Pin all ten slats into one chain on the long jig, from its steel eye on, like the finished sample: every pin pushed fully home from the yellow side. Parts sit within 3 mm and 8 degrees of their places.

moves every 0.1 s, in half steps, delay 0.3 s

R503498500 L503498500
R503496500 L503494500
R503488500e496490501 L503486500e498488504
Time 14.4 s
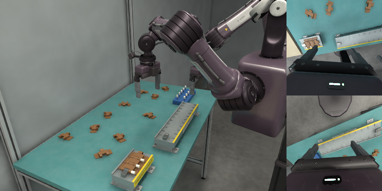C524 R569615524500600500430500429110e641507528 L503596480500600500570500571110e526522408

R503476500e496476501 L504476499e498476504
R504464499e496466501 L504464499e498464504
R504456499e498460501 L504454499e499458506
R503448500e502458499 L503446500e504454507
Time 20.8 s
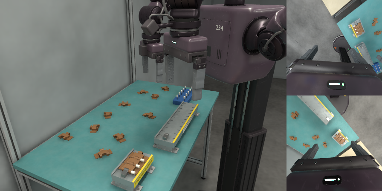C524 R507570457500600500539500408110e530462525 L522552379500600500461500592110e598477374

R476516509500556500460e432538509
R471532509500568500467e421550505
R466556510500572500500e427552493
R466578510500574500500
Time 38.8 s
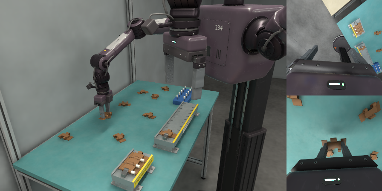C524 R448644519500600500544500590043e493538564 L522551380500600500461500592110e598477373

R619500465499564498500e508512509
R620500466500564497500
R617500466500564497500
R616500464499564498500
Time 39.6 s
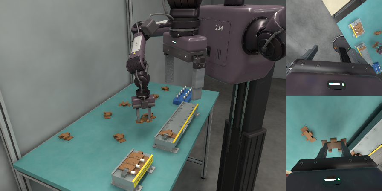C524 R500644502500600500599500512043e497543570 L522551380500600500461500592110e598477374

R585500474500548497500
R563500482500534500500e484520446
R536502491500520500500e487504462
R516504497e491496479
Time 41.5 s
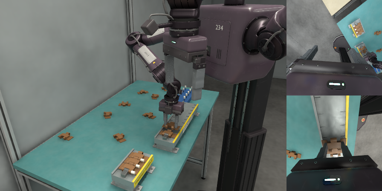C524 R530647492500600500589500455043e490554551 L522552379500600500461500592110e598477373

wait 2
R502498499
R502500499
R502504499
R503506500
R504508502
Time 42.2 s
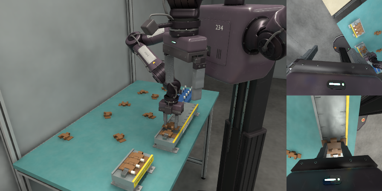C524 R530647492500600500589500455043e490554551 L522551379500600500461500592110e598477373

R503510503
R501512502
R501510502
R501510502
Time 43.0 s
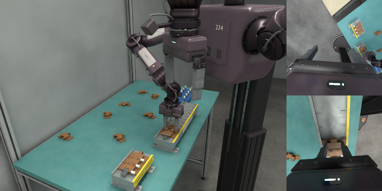C524 R530651492500600500589500455043e491556550 L522551379500600500461500592110e598477373

hold
hold
R501500502500502500512
hold
hold
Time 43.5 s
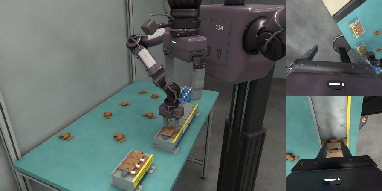C524 R530653492500600500589500455043e491557550 L522551379500600500461500592110e598477373

hold
hold
hold
R501486502
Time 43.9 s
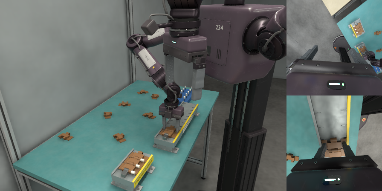C524 R530653492500600500589500454055e491557550 L522552379500600500461500592110e598477373

R501472502500498500500
R498472504500496500503
R490478510500492500500
R472486523500480500500
R455496540500468500500
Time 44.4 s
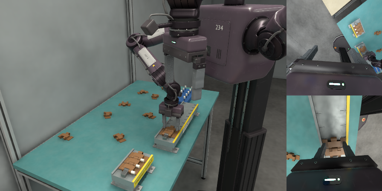C524 R530650492500600500589500455055e491556551 L522552379500600500461500592110e598477373

R433500557500454500503e526454585
R417500569498444501500e538448590
R409498575498438501500
R409498578500436500500
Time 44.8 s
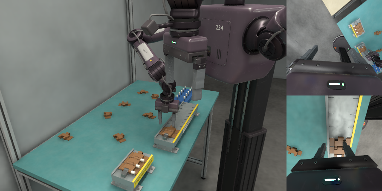C524 R524647497500600500595500468058e493551559 L522552379500600500461500592110e598477373

R409498575500434500500
R409500575501434502500
R409500575501436502500
R408498573500436503500
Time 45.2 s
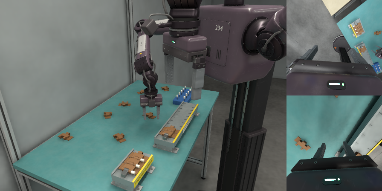C524 R504647514501600500599499513058e503541579 L522551380500600500461500592110e598477374

R409498575498434501500e510486510
R407498576501434502500
R409498575501436502500
R410500574501436502500
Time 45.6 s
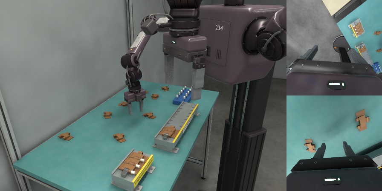C524 R483647531500600500581500559058e511537587 L522551380500600500461500592110e598477374

R409504575501434502500
R410512574501436502500
R420536566501442502500
R429554558500450503500
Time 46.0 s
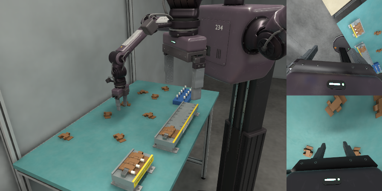C524 R462647548501600500542500591058e510535586 L522551380500600500461500592110e598477373

R451540541500464503500
R473518524501478502500
R490506510501490502500
hold
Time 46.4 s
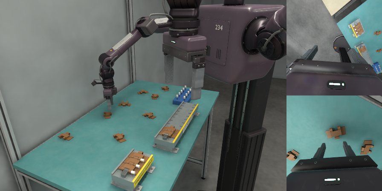C524 R444655563501600500499500600058e502539577 L522551380500600500461500592110e598477373

hold
hold
hold
hold
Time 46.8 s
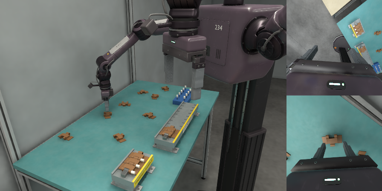C524 R440658567500600500489500599058e499541573 L522551380500600500461500592110e598477373

hold
R504496499
R506496498
R505496496
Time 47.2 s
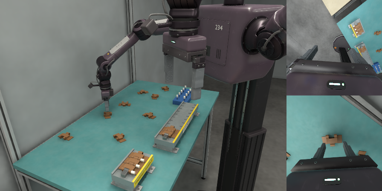C524 R440658567500600500489500599058e499541573 L522551380500600500461500592110e598477373

hold
hold
R502516490500498500500
R502532483500496500500
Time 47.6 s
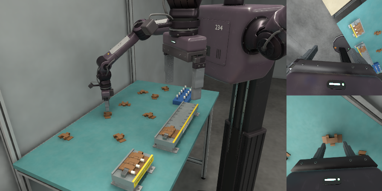C524 R440658566500600500489500599058e499541574 L522551380500600500461500592110e598477373

R501536489
R502534496
R504524499
R503512500500500500472
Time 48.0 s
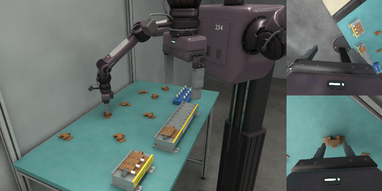C524 R440663564500600500487500599058e498543571 L522551380500600500461500592110e598477373

R502504499
hold
hold
hold
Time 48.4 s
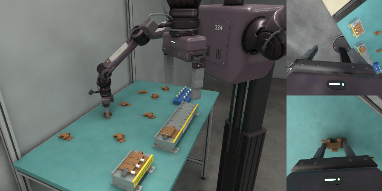C524 R440668564501600500488500599058e497547568 L522551380500600500461500592110e598477373

hold
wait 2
R503488500
R504476499
R507450496
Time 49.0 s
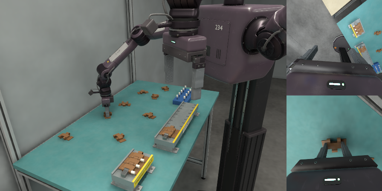C524 R440668564501600500487500599043e496548568 L522551380500600500461500592110e598477373

R515428493500496500500
R533416480500490500500
R553418467500486500500
R574440452500480500500
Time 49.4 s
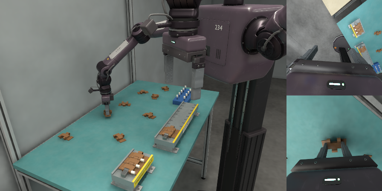C524 R440665564500600500487500599043e498544571 L522551380500600500461500592110e598477373

R592464442499474498500
R600484436499470498500
R602494432502470499500
R603500430502470499500
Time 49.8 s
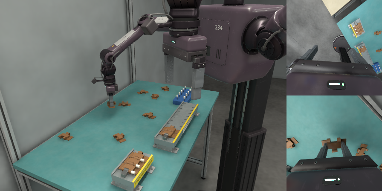C524 R450646557499600500477500597043e507535583 L522551380500600500461500592110e598477373

R605500432500470500500
R604498435499472498500
R604498435499472498500
R604500435500470500500e473500480
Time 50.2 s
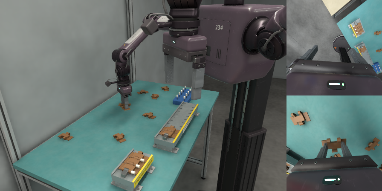C524 R472644542500600501455499589043e514535589 L522551380500600500461500592110e598477374

R604500435500470500500e464504472
R600498433499470498500e461520462
R603500433499470498500e451526450
R602498435500470500500
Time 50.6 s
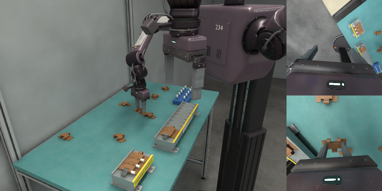C524 R495644527500600500436499577043e512535588 L522551380500600500461500592110e598477374

R598498437500472500500
R589500445500476500500
R574500455500480500500
R550498469499486498500
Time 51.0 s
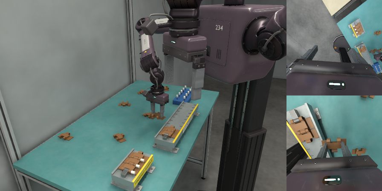C524 R517644512500600500420500560043e501540576 L522551380500600500461500592110e598477374

R529500484499492498500
R512506495
R504510502
R503512503
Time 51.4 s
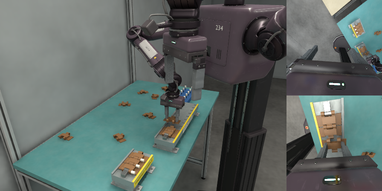C524 R533644501500600500411500546043e491548557 L522552379500600500461500592110e598477374

R501510502
R500506500
hold
hold
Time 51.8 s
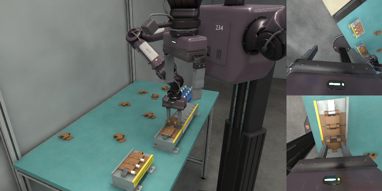C524 R534646501500600500411500545043e491550556 L522551380500600500461500592110e598477374

hold
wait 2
R500500503
hold
hold
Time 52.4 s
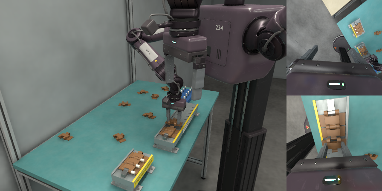C524 R534647501500600500411500545043e491550556 L522551380500600500461500592110e598477374

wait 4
R504500502
hold
R504504502
R503508500e500500490
R501510502
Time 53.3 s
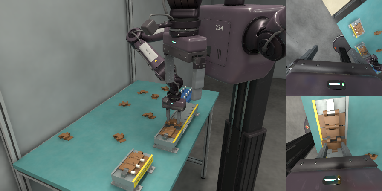C524 R534647501500600500411500545043e491550556 L522551379500600500461500592110e598477374

R501510502
R503510503
R501510502
R501510502
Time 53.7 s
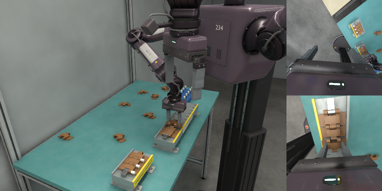C524 R534649501500600500411500545043e491551555 L522551379500600500461500592110e598477374

R503510500
R503508500
R500504500
R501502502
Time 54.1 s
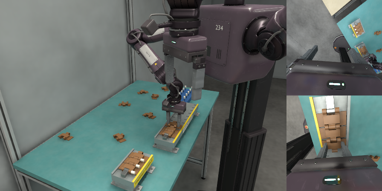C524 R534651501500600500411500545043e491552556 L522551380500600500461500592110e598477374

hold
hold
R501500502
hold
